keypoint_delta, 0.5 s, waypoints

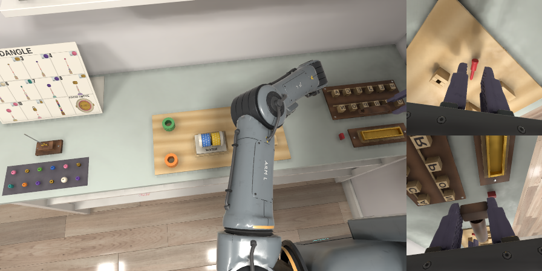R 688 775 423, -42 91 -6, 14 0 -99, 37. L 278 872 430, -7 100 -6, 64 0 -77, 22. Base. Camera 1752, -1 93 37, 100 1 0

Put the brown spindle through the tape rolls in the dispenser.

R500500500501499491498499510 L502538499500501501500500501
